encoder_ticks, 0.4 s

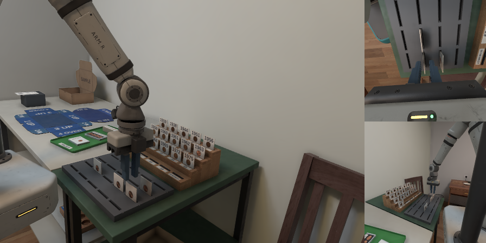R joints -51 18 127 0 35 -116, 310 314 906, -1 0 -100, 23 97 0, 18. Torso joints 472. Base. Camera 734 -133 1238, -50 82 -28, 84 54 8
1464,2253,3494,2053,2450,728,18,472,0,0,2048

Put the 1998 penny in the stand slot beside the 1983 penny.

1480,2260,3498,2045,2438,718,18,472,0,0,2048
